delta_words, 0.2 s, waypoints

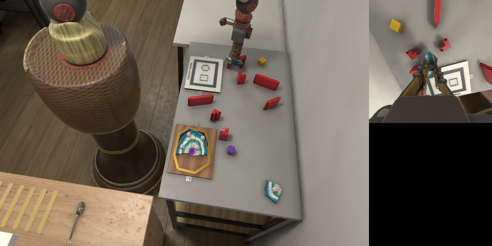R 238 839 863, 1 100 0, -38 0 -93, 15. Base. Camera 1792, 0 86 51, 100 0 0

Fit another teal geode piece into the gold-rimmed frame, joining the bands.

R left 19 near 53 tipnear 1 ccw 7 tipleft 1 close 15 B500500500
